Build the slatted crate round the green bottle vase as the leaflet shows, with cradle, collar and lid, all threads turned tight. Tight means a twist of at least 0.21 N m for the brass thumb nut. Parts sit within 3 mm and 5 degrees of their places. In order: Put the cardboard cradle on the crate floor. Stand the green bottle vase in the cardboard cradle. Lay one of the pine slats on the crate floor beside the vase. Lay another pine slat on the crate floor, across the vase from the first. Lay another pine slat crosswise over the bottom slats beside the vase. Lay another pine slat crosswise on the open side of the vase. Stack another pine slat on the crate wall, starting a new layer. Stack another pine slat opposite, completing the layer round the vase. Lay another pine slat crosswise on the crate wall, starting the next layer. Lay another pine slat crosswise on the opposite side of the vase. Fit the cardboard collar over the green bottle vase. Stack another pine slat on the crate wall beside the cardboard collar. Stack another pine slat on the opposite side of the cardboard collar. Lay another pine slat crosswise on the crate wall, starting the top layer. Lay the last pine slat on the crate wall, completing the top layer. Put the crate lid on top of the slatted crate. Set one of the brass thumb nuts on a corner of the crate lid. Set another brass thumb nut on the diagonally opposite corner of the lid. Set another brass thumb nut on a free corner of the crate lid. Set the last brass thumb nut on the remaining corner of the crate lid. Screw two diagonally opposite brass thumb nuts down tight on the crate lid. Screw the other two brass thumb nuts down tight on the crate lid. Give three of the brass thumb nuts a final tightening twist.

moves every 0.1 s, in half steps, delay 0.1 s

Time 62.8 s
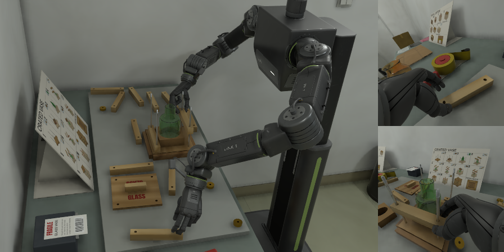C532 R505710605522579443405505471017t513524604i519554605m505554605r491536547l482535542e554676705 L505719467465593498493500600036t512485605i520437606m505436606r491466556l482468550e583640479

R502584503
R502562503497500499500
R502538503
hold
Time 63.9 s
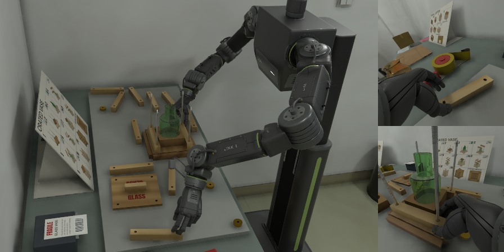C532 R505722606522578442405505470019t513522604i520554605m505554605r491536547l482535542e557679703 L505719467465593498493500600036t512485605i520437606m505436606r491466556l482468550e583640479

Rt500499500i500503500m500503500
Rt500498500i500503500m500503500
Rt500493500i500506500m500507500r500499503l500499503
Rt500494500i500506500
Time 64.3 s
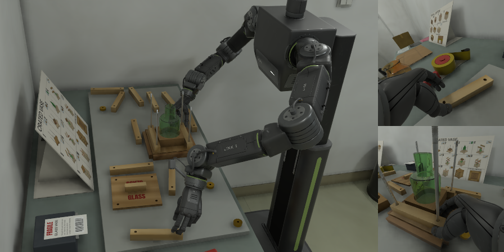C532 R505722606522578442405505470027t513520604i520559605m505559605r491536547l481535543e557679703 L505719467465593498493500600036t512485605i520437606m505436606r491466556l482468550e583640479

Rr500499506l501499505
Ri500503500m500502500r500499504l501499503
Rr500500503l500500501
Ri500502501r500500502l500500501
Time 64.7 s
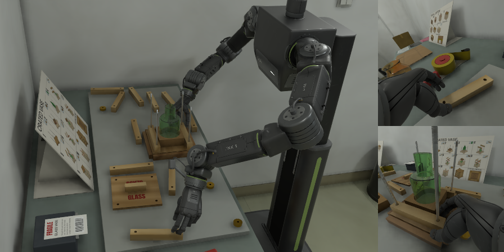C532 R505722606522578442405505470036t512515604i520564605m505564605r491535553l482533547e557679703 L505719467465593498493500600036t512485605i520437606m505436606r491466556l482468550e583640479

R499492506
R497478517i501501501
R489458534r500500501l500500501
R481442557501502502500l500500501
R460444576502506503500i500499499
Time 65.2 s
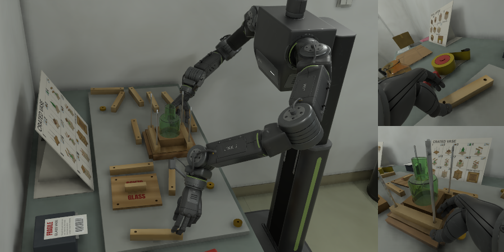C532 R504717610522578442404505471036t512515604i520565606m505564605r491534555l481533549e556675707 L505720467465593498493500600036t512485605i520437606m505436606r491466556l482468550e583640479

R434466591507514507500r500499501l501500501
R413486599508518509500
R398502602512522511500e483454524
R393508602512524511500
